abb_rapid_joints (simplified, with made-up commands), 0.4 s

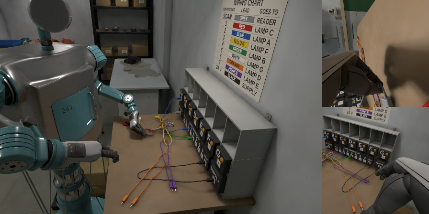R joints 69 83 -64 129 111 -46 10, 362 -199 296, -24 46 -85, 82 57 8, 96, tips 15 -12 123, 21 106 124, 4 106 125. L joints -44 26 20 120 -93 43 49, 274 323 25, 71 9 -70, -13 99 0, 0, tips 12 -42 125, 18 -50 125, 7 -45 63. Torso joints 357. Base. Camera 683 -536 692, -30 84 -46, 93 36 3
T_ROB_R: MoveAbsJ [69.0,82.7,-64.5,128.7,111.2,-45.6,10.3], v10, fine, tool0;
T_ROB_R: g_MoveTo 96.0;
T_ROB_R: Set_thumb [15.1,-12.0,123.1];
T_ROB_R: Set_index [21.2,105.6,124.2];
T_ROB_R: Set_middle [4.1,106.3,125.3];
T_ROB_L: MoveAbsJ [-44.0,26.3,19.9,120.1,-92.9,42.6,49.0], v10, fine, tool0;
T_ROB_L: g_MoveTo 0.0;
T_ROB_L: Set_thumb [11.7,-42.3,125.0];
T_ROB_L: Set_index [17.7,-49.9,125.3];
T_ROB_L: Set_middle [6.6,-45.0,63.0];
Set_torso [356.6];
Set_base [0.0,0.0,0.0];

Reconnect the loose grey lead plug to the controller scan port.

T_ROB_R: Set_thumb [15.0,-12.0,123.1];
T_ROB_L: MoveAbsJ [-44.1,26.3,19.7,119.9,-93.0,42.7,49.2], v10, fine, tool0;
T_ROB_L: Set_thumb [15.7,-53.3,121.8];
T_ROB_L: Set_index [18.9,-39.2,121.6];
T_ROB_L: Set_middle [6.7,-45.1,63.0];
